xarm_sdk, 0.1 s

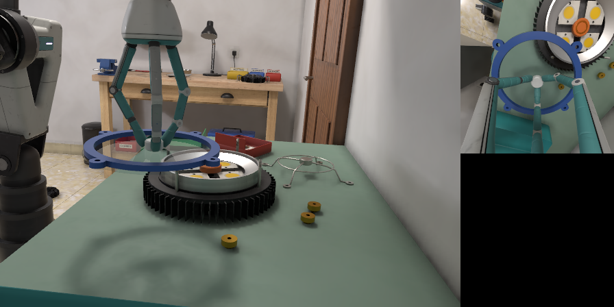R 466 -365 146, 0 0 -100, 98 -19 1, 21, tips 0 -17 198, 14 9 198, -15 9 199. Base. Camera 612 -910 294, -5 96 -28, 100 7 4
arm.set_servo_cartesian([465.6, -365.0, 146.2, 179.7, 0.1, 79.3])
arm.set_gripper_position(104)
arm.move_thumb(0.0, -17.2, 197.8)
arm.move_index(14.2, 9.0, 198.4)
arm.move_middle(-14.6, 9.0, 198.7)
base.move(0.0, 0.0, 0.0)

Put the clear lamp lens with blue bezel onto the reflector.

arm.set_servo_cartesian([494.8, -300.0, 144.8, 179.8, -0.1, 79.1])
arm.set_gripper_position(31)
arm.move_thumb(0.0, 5.6, 189.0)
arm.move_index(-16.4, -8.5, 183.5)
arm.move_middle(16.8, -10.8, 183.6)
base.move(0.1, -0.1, 0.0)
